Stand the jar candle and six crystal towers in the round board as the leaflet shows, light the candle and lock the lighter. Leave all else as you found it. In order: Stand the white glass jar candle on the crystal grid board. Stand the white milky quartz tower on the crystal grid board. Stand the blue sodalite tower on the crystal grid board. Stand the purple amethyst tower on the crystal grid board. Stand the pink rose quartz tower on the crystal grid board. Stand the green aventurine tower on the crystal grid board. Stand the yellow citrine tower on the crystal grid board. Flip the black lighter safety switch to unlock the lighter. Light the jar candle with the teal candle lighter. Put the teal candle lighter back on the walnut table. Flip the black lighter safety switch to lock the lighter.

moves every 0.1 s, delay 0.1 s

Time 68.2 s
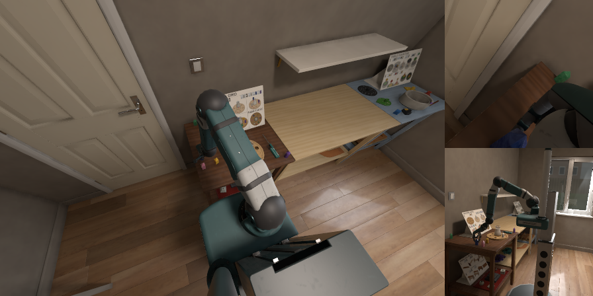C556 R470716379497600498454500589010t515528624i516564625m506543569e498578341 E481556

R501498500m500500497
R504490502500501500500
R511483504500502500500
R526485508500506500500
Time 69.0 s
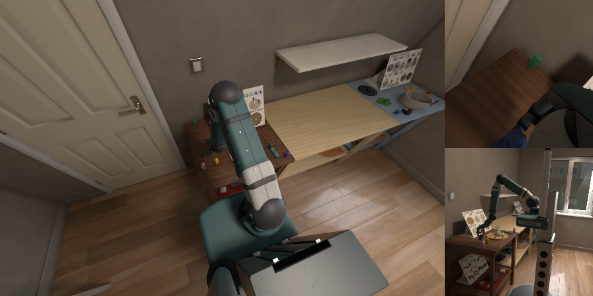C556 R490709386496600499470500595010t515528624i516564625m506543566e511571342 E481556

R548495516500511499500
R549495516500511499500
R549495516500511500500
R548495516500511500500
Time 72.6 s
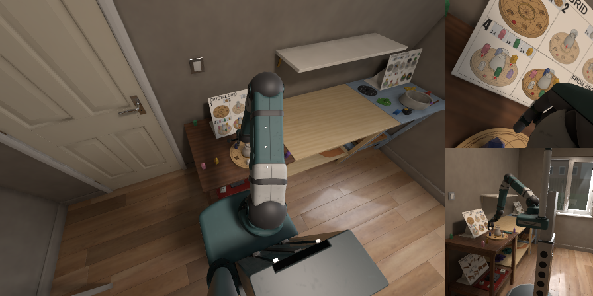C556 R533699399495600501507500600022t515521625i516572626m506543571e537563341 E481556

R530460493501512503500
R538475491501514504500
R543490489502517505500m500500501
R545499488502518505500
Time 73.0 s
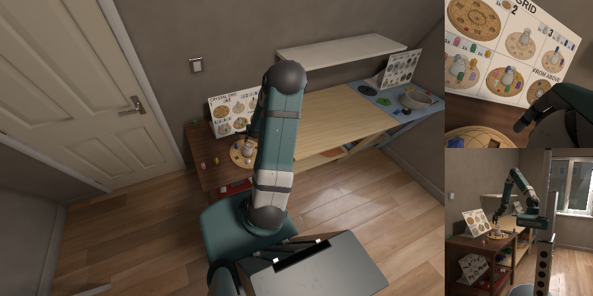C556 R547687395489599505529498596022t515521625i516572626m506544574e544554332 E481556

R546500488502517504500
R546500487502517504500
R546500487503518504500
R547501487503518504500
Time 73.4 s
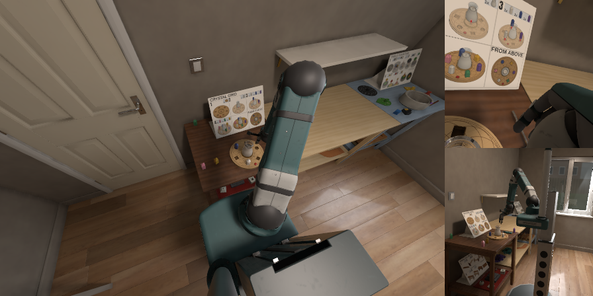C556 R566687390484598512553498585022t515521625i516572626m506544574e554553330 E481556

R547501487503518504500
R546501486504518504500
R547501486504518504500
R548505486504517503500
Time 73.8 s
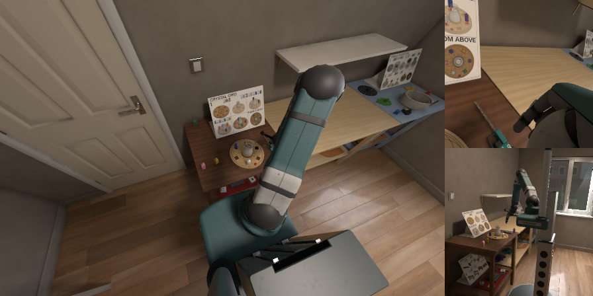C556 R585687385482596522574498567022t515521625i516572626m506544574e564555327 E481556

R548510486504517503500
R548516485505518504500
R548520485505518503500
R547523485505516503500
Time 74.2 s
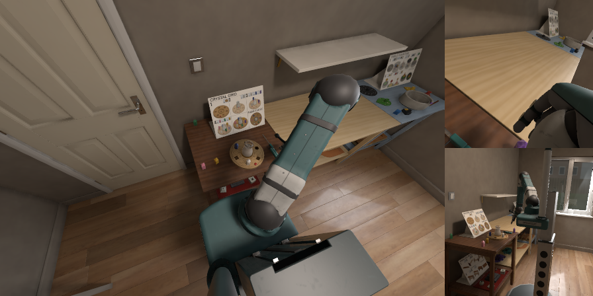C556 R605693380484593534589499545022t515521625i516572626m506544574e576561327 E481556

R543523487504515503500
R530524493503510502500
R515524499502504500500
R506516501
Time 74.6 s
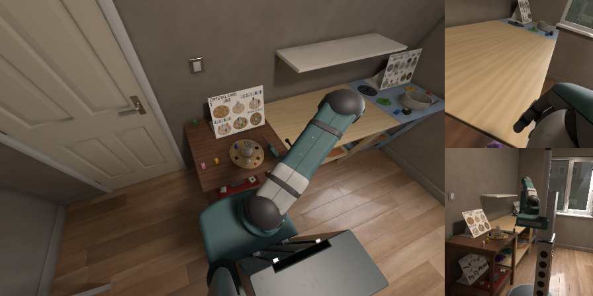C556 R618704378486590540595501532022t515521625i516572626m506544574e585572329 E481556

hold
hold
hold
R498511505500499500500
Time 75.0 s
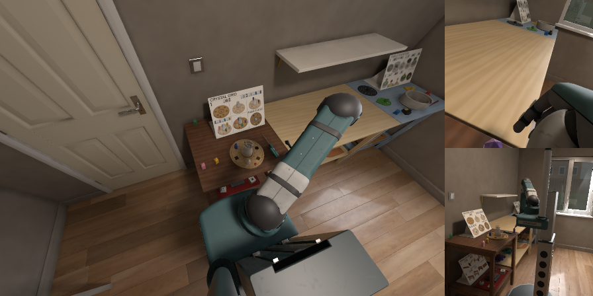C556 R619705378487590541595500531022t515521625i516572626m506544574e586573329 E481556

R496521510499497500500
R497522511
R497518509500498500500
R498510504
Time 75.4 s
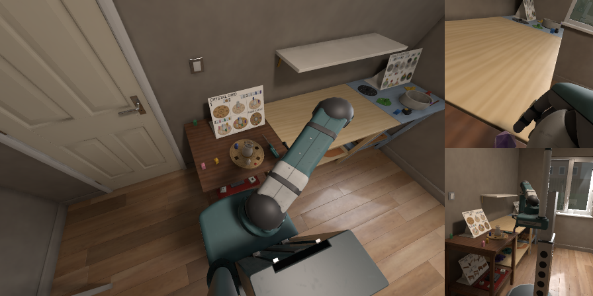C556 R617714382485591539594501535022t515521625i516572626m506544574e587581334 E481556

R499503501
hold
hold
R500502501t500507500i499495500
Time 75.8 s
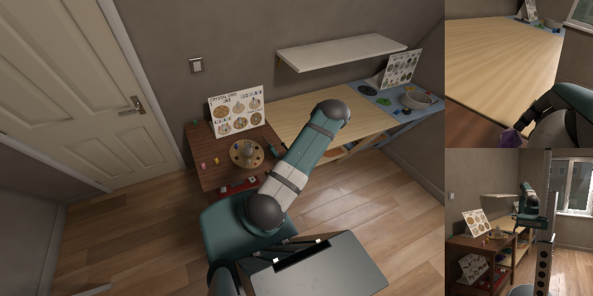C556 R617715382485591539594500535022t515521625i516572626m506544574e587582334 E481556

R500503502
Rt500506500i500495500
Rt500506500i500494500
R500500500t500505500i500494500
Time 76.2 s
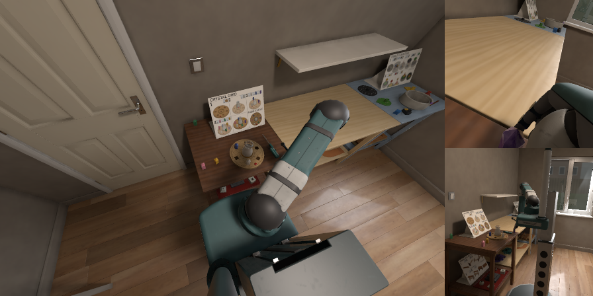C556 R617715383485591539594500535012t515528625i515567626m506544574e587583335 E481556

Rt500503500i500496500
Rt500504498i501495498m500500499
Rt500506498i501494498m500500497
Rt500508498i501492498
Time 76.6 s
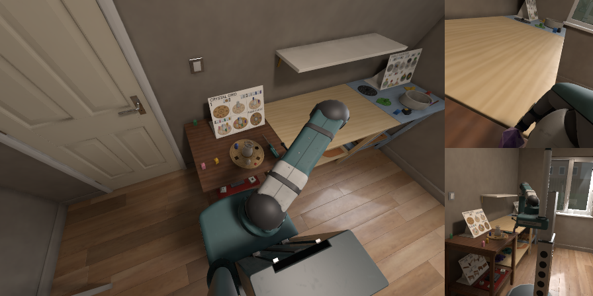C556 R617715383485591539594500535010t515529625i515565625m507544573e587583335 E481556

Ri501493499m500500497
Rm500500497
hold
Rm500500497
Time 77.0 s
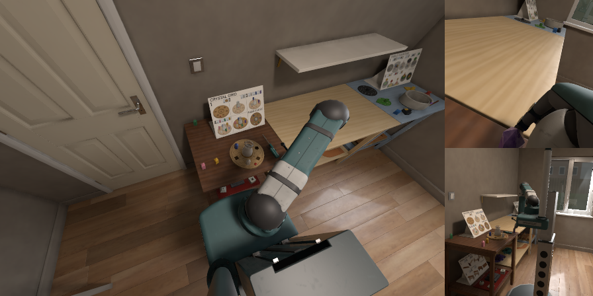C556 R617715383485591539594500535010t515529625i515565626m507544569e587583335 E481556

hold
R500501500502502501500
R499501499505505502500
R499501498508508502500
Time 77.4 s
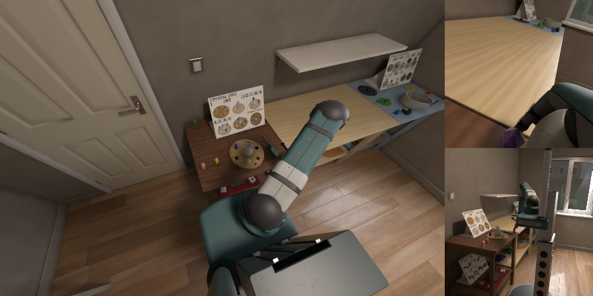C556 R617715383485589543595501532010t515529625i515565626m507544567e587584335 E481556

R500502498511509503500
R499502498512510503500
R499502497513509503500
R499503497514509502500
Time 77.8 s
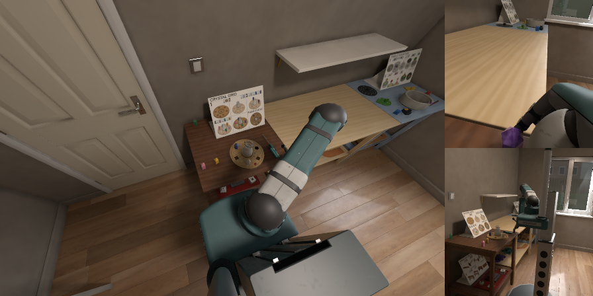C556 R617716382489579560598500518010t514530625i515565626m507544567e589588336 E481556

R499503498514508502500
R499503498514507502500
R499503498515507501500
R499503498515506501500t502507498m500500499
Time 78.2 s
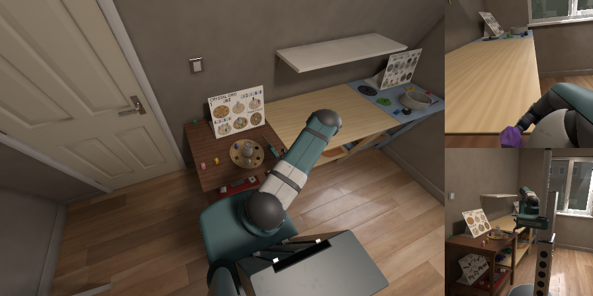C556 R617716382495564576600500507010t515530625i515565626m507544567e591596338 E481556

R499503499515505501500
R500502499510503500500
R499499500
R496489501500499500500
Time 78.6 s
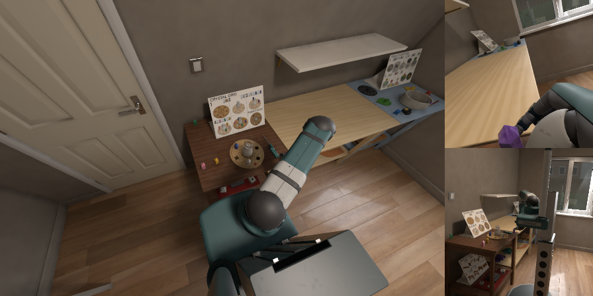C556 R616716382499553585600500502010t515530624i515565626m507544567e591603339 E481556

R491480503499498500500
R478477508498495500500
R465479512497491500500
R458484515496489499500
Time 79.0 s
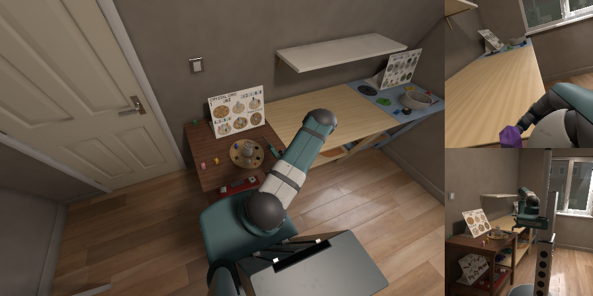C556 R607707385492556583600500509010t515530624i515565626m507544566e585593340 E481556

R455489516496488499500
R454494516496488500500
R453498516496488500500
R452499516497487499500
